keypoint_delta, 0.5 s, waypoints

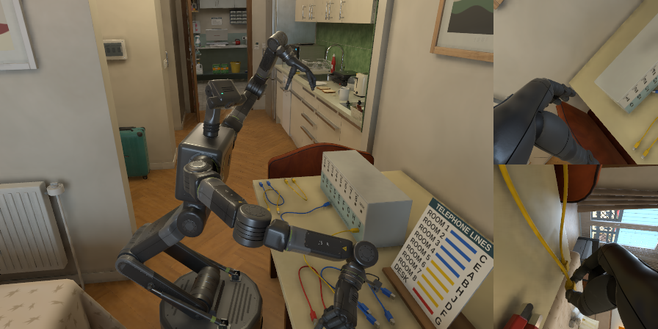R 173 726 596, -75 66 -9, 12 0 -99, 0, tips 15 36 124, 17 57 126, 6 44 65, -10 41 58, -21 41 53. L 233 291 1510, 0 100 0, -99 0 15, 96, tips 15 12 123, 21 -106 124, 4 -106 125, -13 -107 122, -28 -104 102. Base. Camera 1557, -1 40 92, 100 2 0

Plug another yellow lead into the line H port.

R519359536501489443512489446t504528488i505472485m500501498r499503497l500501498 L499500501501500499501500499 B500500500
